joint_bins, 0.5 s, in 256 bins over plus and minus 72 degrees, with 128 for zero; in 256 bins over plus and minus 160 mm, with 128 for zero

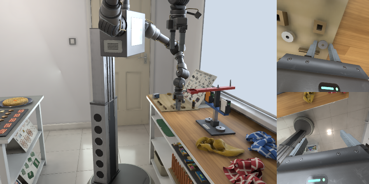R joints -28 138 27 110 -64 34 113, 460 -420 558, 0 0 -100, 48 -88 0, 110. L joints 58 42 -121 90 -36 -23 -18, 366 346 20, 0 0 -100, 48 -88 0, 38. Torso joints 930. Base. Camera 630 -1441 629, -31 92 -26, 95 32 0

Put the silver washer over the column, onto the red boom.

128 128 128 128 128 128 128 255 132 130 129 135 123 126 131 1 128 128 128 128
